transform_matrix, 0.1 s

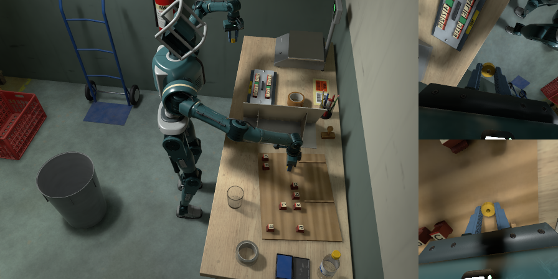R 592 -379 24, 0 -1 -100, 18 98 0, 26. L 332 314 338, 0 0 -100, -98 -18 0, 26. Base. Camera 193 -1482 1560, -1 65 -76, 100 -2 -3
right matrix: -0.984 0.178 0.005 0.592 0.178 0.984 -0.006 -0.379 -0.006 -0.005 -1.000 0.024; gripper: 0.026
left matrix: 0.182 -0.983 -0.001 0.332 -0.983 -0.182 -0.001 0.314 0.001 0.001 -1.000 0.338; gripper: 0.026
base: 0.000 0.000 0.000

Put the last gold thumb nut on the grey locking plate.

right matrix: -0.984 0.179 0.005 0.592 0.179 0.984 -0.006 -0.379 -0.006 -0.005 -1.000 0.049; gripper: 0.000
left gripper: 0.000
